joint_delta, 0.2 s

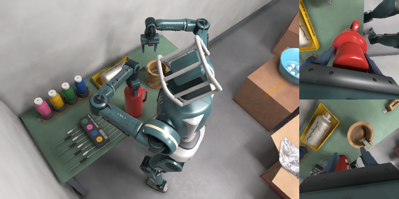R joints 105 72 -98 109 -84 95 -92, 411 -355 354, 0 -1 -100, -78 -63 0, 66. L joints 95 2 -97 95 95 -83 -35, 362 -78 290, -1 1 -100, -79 61 1, 88. Torso joints 454. Base. Camera -72 590 1444, 23 -48 -85, -87 -49 5

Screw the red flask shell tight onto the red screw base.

R500498500496501501498500 L493501489504484513505499 T499 B500500500
